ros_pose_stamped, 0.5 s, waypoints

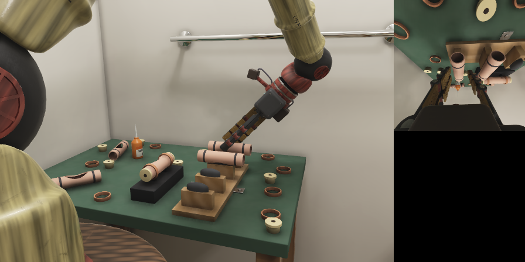R 609 -295 82, 26 64 -72, -92 38 0, 46. Camera -233 -183 336, 97 -3 -26, -4 -100 -2
pose: {position: {x: 0.6087, y: -0.2947, z: 0.0816}, orientation: {x: -0.515, y: 0.773, z: 0.207, w: 0.308}}
gripper: {position: 0.0456}

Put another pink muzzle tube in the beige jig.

pose: {position: {x: 0.5975, y: -0.2103, z: 0.1407}, orientation: {x: -0.610, y: 0.721, z: 0.214, w: 0.249}}
